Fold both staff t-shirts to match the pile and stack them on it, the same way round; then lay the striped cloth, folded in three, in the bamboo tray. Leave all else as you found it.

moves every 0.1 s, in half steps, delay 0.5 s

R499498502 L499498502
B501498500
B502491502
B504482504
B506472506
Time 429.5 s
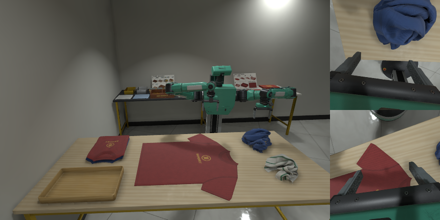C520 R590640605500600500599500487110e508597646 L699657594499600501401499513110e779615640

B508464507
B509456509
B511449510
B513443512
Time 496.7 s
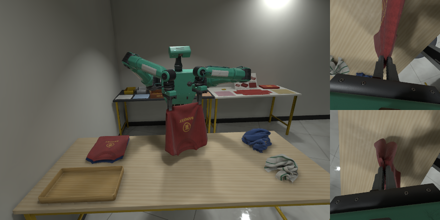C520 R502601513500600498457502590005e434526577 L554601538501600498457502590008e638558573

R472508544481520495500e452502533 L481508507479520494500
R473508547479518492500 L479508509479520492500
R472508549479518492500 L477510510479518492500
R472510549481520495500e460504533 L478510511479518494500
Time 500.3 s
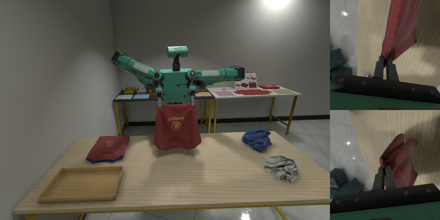C520 R485606538501591458497542591005e407525605 L543605540501591458498542591007e632557584

R508498469 L508498471 B483496501
R508498469 L508498469e495502497 B483495501
R510496470 L511496468e494496498 B483495500
R510496470 L511496468e495502497 B483495500
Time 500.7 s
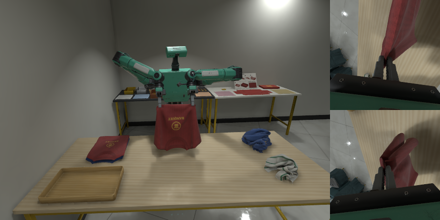C520 R485605538501591458498542591005e409525608 L543605540501591458498542591007e631559591

R510496470 L508496469 B482495501
R510496470 L510496470 B482495501
R510498470 L510496470 B482496500
R508498469 L508496469 B483496500
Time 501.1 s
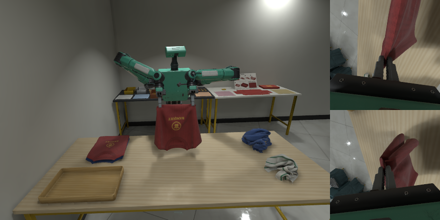C520 R485606539501591458498542591005e411526611 L543605540501591458497542591007e628559597

R508498469 L508498469 B484496500
R510498470 L510498470 B484495501
R510496470 L510498472 B484495501
R509496473 L509496473 B484496501
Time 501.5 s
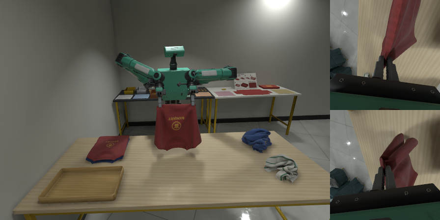C520 R485605539501591458498542591005e412528615 L543605540501591458497542591007e626560604

R507496475 L507496475 B485496500
R509498475 L509496475 B485496500
R509498475 L507498475 B486496500
R506498477 L507498475e489498495 B486497500
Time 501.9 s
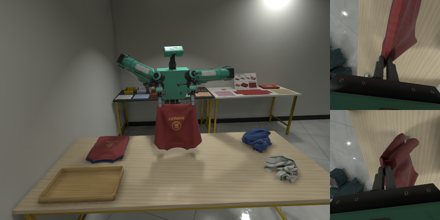C520 R486606539501591458498542591005e414530618 L543605540501591458497542591007e623561610

R508496477 L506498479 B488497500
R508498479 L507496481 B488497501
R507498481 L507496481 B489497501
R505498483e520508489 L507496483 B490497500
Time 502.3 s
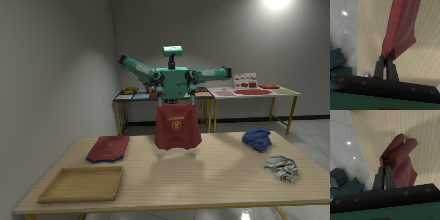C520 R486605539501591458498542591005e416532621 L544605541502591458497542591007e619562616

R504496486 L504496485 B491497500
R504496486 L504498486 B492498500
R503498488 L503498488 B493498500
R505496491 L502496492 B494498500
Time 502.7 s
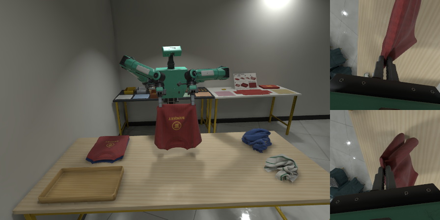C520 R486605539501591458498542591005e418534623 L543605541502591458497542591007e616561620

R504498493 L502498492 B494498501
R501498496 L502496494 B495499500
R501498498 L503496497
B498500500
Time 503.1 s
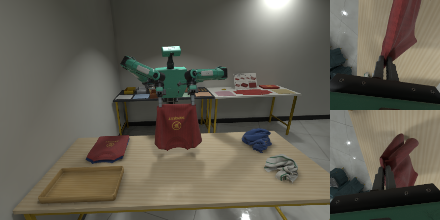C520 R486606539501591458497542591005e419535626 L544605541502591458497542591007e614562624

R502498499
R502498501
hold
hold
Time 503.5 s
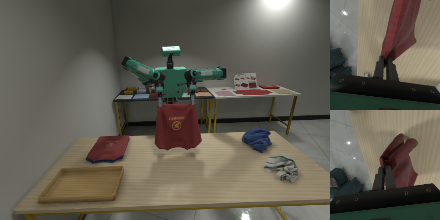C520 R486605539501591458498542591005e420536627 L543605541502591458497542591007e612563626

hold
hold
hold
hold
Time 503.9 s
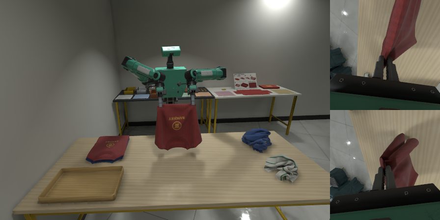C520 R486606539501591458497542591005e420536627 L544605541502591458497542591007e612563626

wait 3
R500522508 L500522506
R500546515 L501548513500502500500
R498560522 L501560521
R499554529500502500500 L499556527
R498548539 L499548535
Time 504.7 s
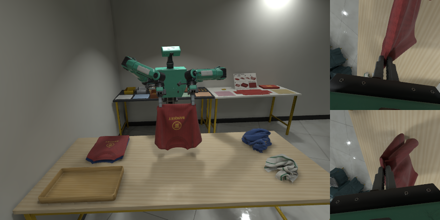C520 R486605539501591458497542591005e420536627 L544605541502591458497542591007e612563626

R498544545 L499546543
R498542547 L500542548e519514507
R500542546502500501500e487518494 L500544548502502501500
R498544545e480532490 L500542546
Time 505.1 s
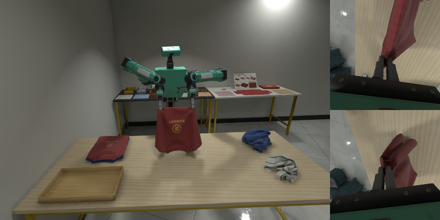C520 R486613541501591458497542590005e419538627 L544613543501591458498542591007e614567626

R498546545e474544489 L500544546
R498542545e472546490 L498542545
R498542547e472550490 L498544545
R498542547502500499500e473550491 L500544546502500499500
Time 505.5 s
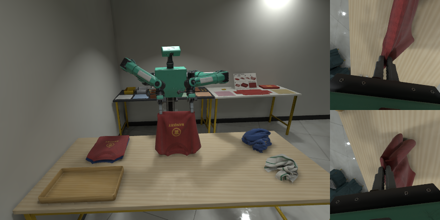C520 R486622548501591458498542591005e417538627 L544622550501591458498542591007e619571628

R500544546e476554489 L500542546
R500544546e478554490 L498542545
R500544546e472574490 L498544545
R500544546500500500500e461610492 L500542546502500501500
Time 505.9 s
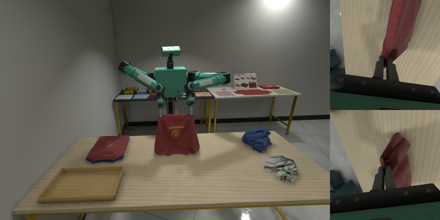C520 R486633558501591458498542591005e412545626 L543633560501591458498542591007e623574629

R498544545e457632497 L500542546
R496544546e466634503 L498544545
R496544545500500500500 L498544547
R498544545e480610513 L500542546
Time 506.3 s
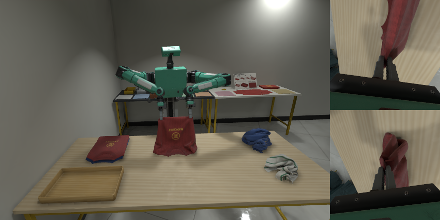C520 R485642568501591459498541591005e406555624 L543642569501591459498541591007e626578631

R500540546502500501500e485610517 L500540546
R498546547e490606520 L500544546502500501500
R500544546e494588521 L498544545
R500544546e496582524 L500542546
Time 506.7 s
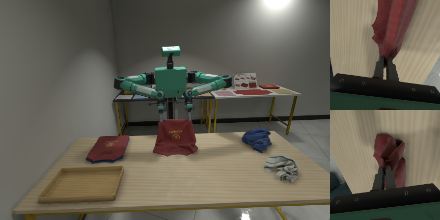C520 R485651577501591460498541591005e398579624 L543651578501592460498540592007e628583632

R500542546e495574526 L500542546
R500544548e497572528 L500544548
R498544547502500501500e500568529 L498542545502500499500
R498544547e498564531 L498542547
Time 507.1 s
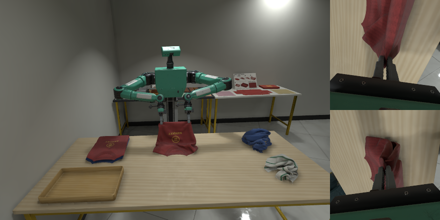C520 R485660586501592460498540592005e394600627 L543660587501592460498540592007e629588633

R500544546e500560531 L498542545
R500542546e499556533 L500542546
R500542546e499554535 L500544546
R498544547e498552537 L500544546
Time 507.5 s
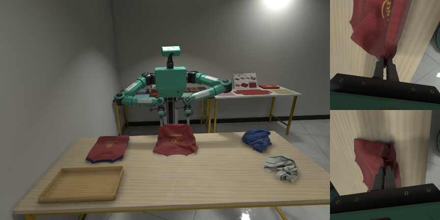C520 R485670595501592460498540592005e393616633 L542670596501592460498540592007e630593634

R498542547502500501500e498548537 L498542545502500501500
R500542546e500546537 L498542545
R500540546e500544537 L500540548
R501538552e499544541 L501538552
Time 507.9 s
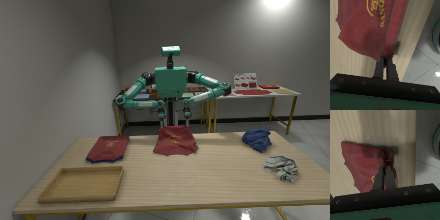C520 R485679604501592461498539592005e392629639 L542679606501592462498538592007e629599634

R500534554e499542543 L500532554
R499530556e498540545 L499530556
R498526553e499536543 L498526553
R499516535e499522529 L499516535
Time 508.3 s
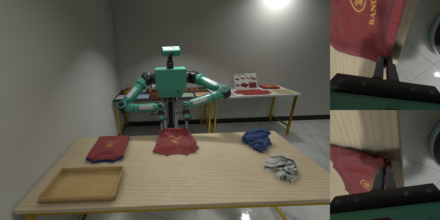C520 R484687612501593462498538593005e392639647 L542687614501593462497538593007e629606635

Re499508510
R499500502
hold
L499498502
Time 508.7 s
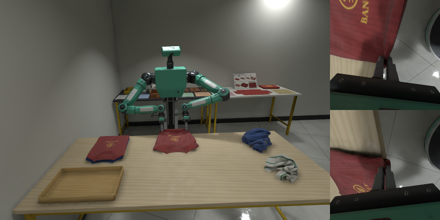C520 R484695624501593462498538593005e392648656 L542695625501593462497538593007e628613637

hold
hold
hold
hold
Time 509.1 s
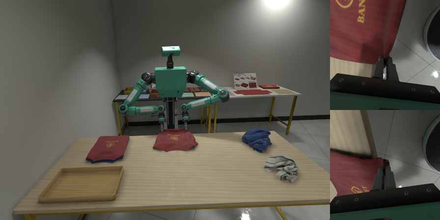C520 R484698628501593462498538593005e392651660 L542697630501593463497537593007e627616638

hold
hold
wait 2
R501498502500500500534 L499498502500500500531
hold
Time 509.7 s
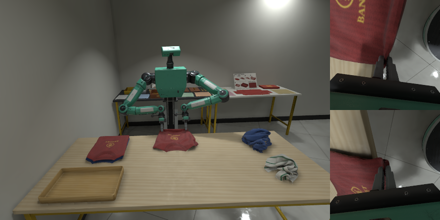C520 R484698628501593462498538593005e392651660 L542697630501593463497537593007e627616638

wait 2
R499496504 L501496502
R499482512 L501482511
R501464519 L501466521
R502452517e504502499 L499454518
R502450509e506500493 L499452510
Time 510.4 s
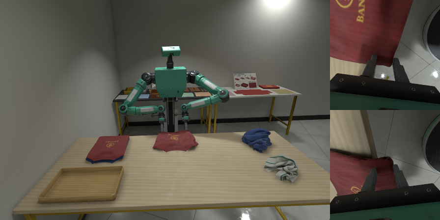C520 R484697628501593462498538593039e392651660 L542697630501593463497537593038e627616638

R500450500e506494485 L501450498
R500452494 L502454494
R499470496 L501470496
R500488500
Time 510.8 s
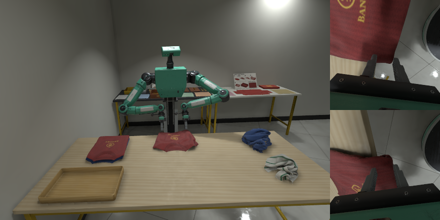C520 R484694630501593462498538593039e392650660 L542694632501593463497537593038e628614638

hold
L499498502
hold
hold
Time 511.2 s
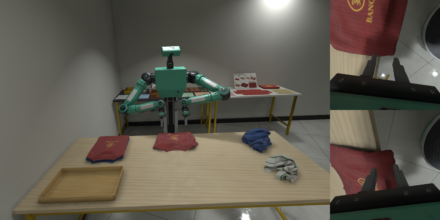C520 R484684630501593462498538593039e393650658 L542684632501593463497537593038e629609637

hold
R502500501
hold
hold
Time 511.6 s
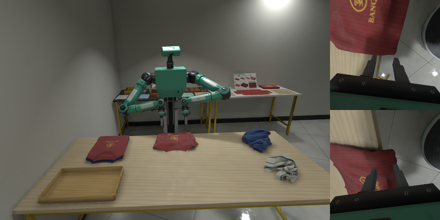C520 R484683630501593462498538593039e393649657 L542683632501593463497537593038e629609637

R499498502
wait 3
R497482481505486503516 L503484480505514495517
R494466459510474509500 L507468458508528492500
R492458446511466511500 L510458447511534489500
R491460448511466511500 L512458449511534489500
R491458448510466511500 L512458449511534489500
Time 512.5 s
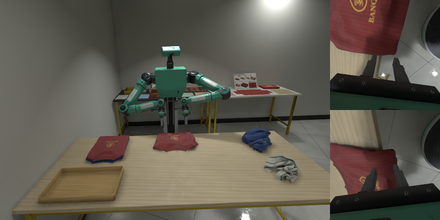C520 R484683630501593462498538593039e393649657 L542683632501593463497537593038e629609637

R493462450510466511500e498450460 L511462451511534490500e503440497
R493468450510466509500 L511468453511534490500
R491476450509466506500 L511476453508534492500
R491488450507464506500 L511488458508534494500
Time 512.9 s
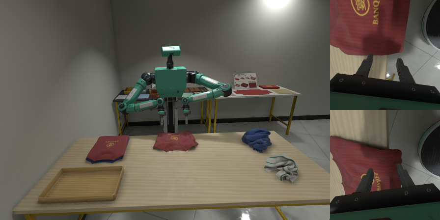C520 R483678623501595468482532593055e392644651 L543678625500595467514532594055e631600636

R490494452507464506500 L513494458507536496500
R492496452507464504500 L515498459507536496500
R492496452505464503500 L515498459507536496500
R490498452505464503500 L515498460507536496500
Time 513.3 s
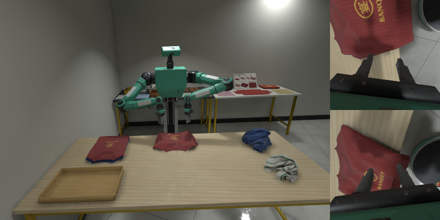C520 R482670612501597475457523587055e392634643 L545670614500597475539523589055e633587636

R488498451505464503500 L513498460505536495500
R490498452507464504500 L515498460505536495500
R490498452507464506500 L515496459507538496500
R490498452505464505500 L515496459507536496500e486490490
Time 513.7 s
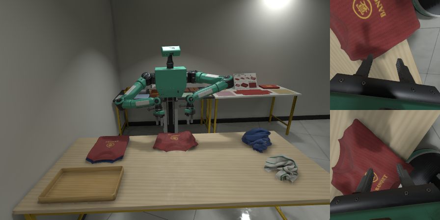C520 R480669601503598481435516574055e391628640 L548669604498598481561517578055e634583636

R490498452505464503500 L513496458507536496500
R488498451505464503500 L513498460505536495500
R488496451505464503500 L513498460505536495500
R490496454507464504500 L515498459507536496500
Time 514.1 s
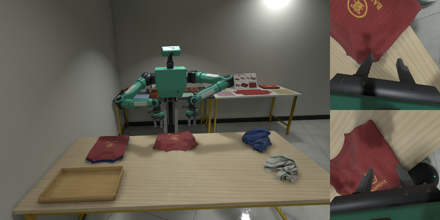C520 R478669591504599487418511556055e392624637 L551669596497599486579511560055e634582636

R490496454507464506500 L517496459507536496500
R490498452505462505500 L517496459505538495500
R490498454505466503500 L514496462505534495500
R493498473503478503500 L508496477503522497500
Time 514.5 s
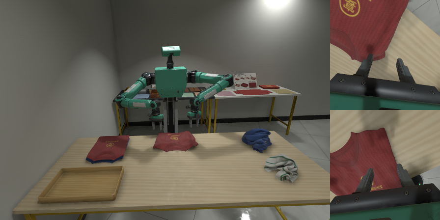C520 R476669580503600493406506533055e395620633 L554669587497600493592506538055e631580634

hold
hold
hold
R499498502
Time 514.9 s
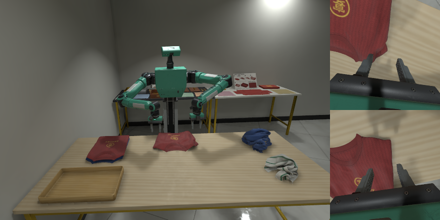C520 R474669571501600498401502510055e400617628 L557669579498600498599502516055e628581632

L500500500
R496510499501500498489 L501512498500500500489e489506493
R492532498499500496500 L502532492501500504500e491518494
R486548496500500494500 L503548488500500506500e491530495
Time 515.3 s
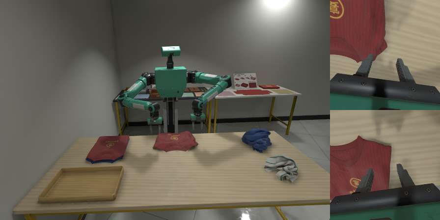C520 R473669566500600500400500497055e402615627 L559669574500600500600500502055e626582631

R485554494500500494500 L506556487500500506500
R487554494500500494500 L504556486498500506500
R489552495500500494500 L503554488498500506500
R490552497 L502554492498500506500
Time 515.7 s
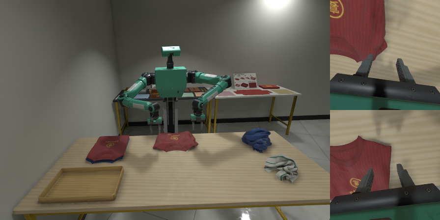C520 R473670566500600500400500497049e402616627 L559670574500600500600500503047e626582631

R494554500 L501554496
R498554501499500498500 L501556498e481532493
R499554502 L500556500e479530492
R499542502 L500542500e481526493
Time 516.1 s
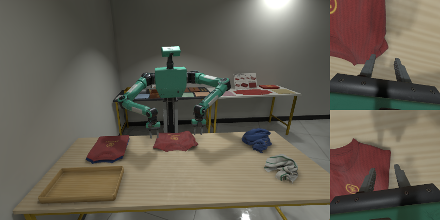C520 R470679565504600500400504497044e401621629 L560679572496600500600504503044e625589630

R499522502 L499522502
hold
hold
hold
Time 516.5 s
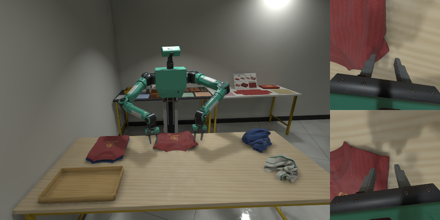C520 R469692564507600500400507497044e402625631 L560693570493600500600507503044e623596629

hold
hold
hold
R501506502 L499506502
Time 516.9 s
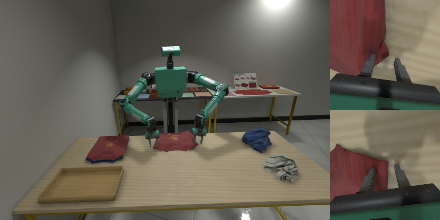C520 R468698564507600500400507497044e403628632 L560699570493600500600507502044e621599629

R501514502 L499514502
R499518502 L499520502
R499518502 L501518502
R499510502 L501510502
R499504502
hold
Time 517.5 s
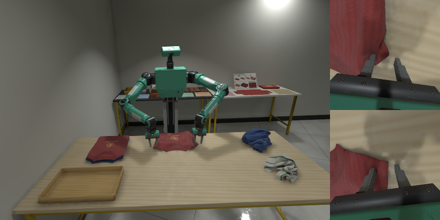C520 R468698564507600500400507497044e403628632 L560699570493600500600507503044e621599629

hold
hold
hold
hold
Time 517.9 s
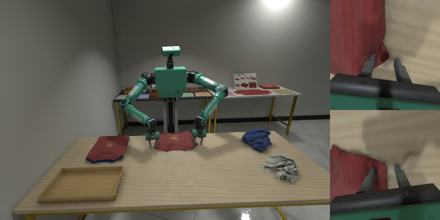C520 R469701564507600500400507497044e404629632 L560702570493600499600507502044e620601629

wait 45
R499506502500500500460 L501502502501500498460
R499506502500500500460 L501502502501500498460
R499504502500500500460 L501504502501500498463
hold
hold
hold
hold
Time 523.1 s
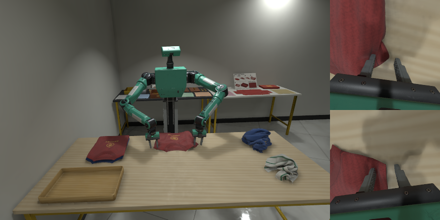C520 R468701564507600500400507497041e404629632 L560702570493600500600508503037e620601629

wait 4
R497474497 L503474495
R494442490 L504440485
R495418486 L503418480e503456495
R497416489 L502416484
R499416489498500501500 L502416486498500499500
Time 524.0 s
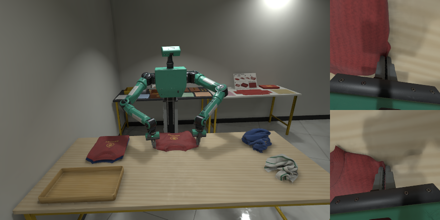C520 R469701564508600500400508497003e404629632 L560702570493600500600507503003e620601629

R499416489496500501500 L502416486496500501500
R501418490494500500500 L501418488494500500500e508462502
R501418490e494460490 L501416488494500500500e506458502
R500418492496500499500 L501418490e503462503
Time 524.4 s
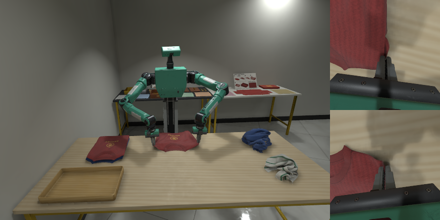C520 R468692561507600500400507497003e402625631 L560693567493600500600507503003e621596629

R499416489494500498500 L501418490496500501500e503464503
R498418491494500500500 L501418490494500498500e501466502
R500418492494500500500 L501416488494500498500e499466502
R500418492 L501418490494500498500e498466501
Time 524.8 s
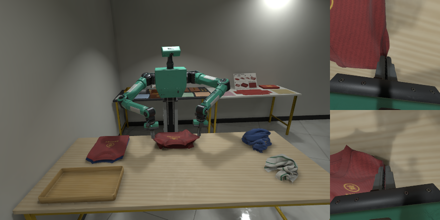C520 R468675559507600497400507497003e400618629 L561676563493600497600507502003e624587629

R501418490496500501500 L501418490494498500500e499464504
R501418490494500500500 L501416488e497468503
R500418492494500500500 L501416488496500501500e492466500
R498418491494500498500 L499418489494500500500
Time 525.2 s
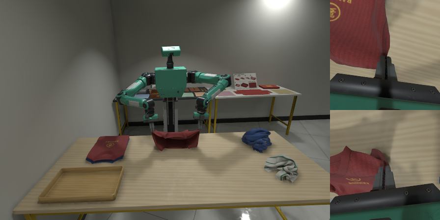C520 R468658556507600493400507497003e399610627 L561659560493600493600507502003e626579631

R498418491496500499500 L499418489494500498500
R500418492494500500500 L501416490494500498500
R501416490494500500500 L501416488494500498500
R500418492494500500500 L501416488494500500500e487466501
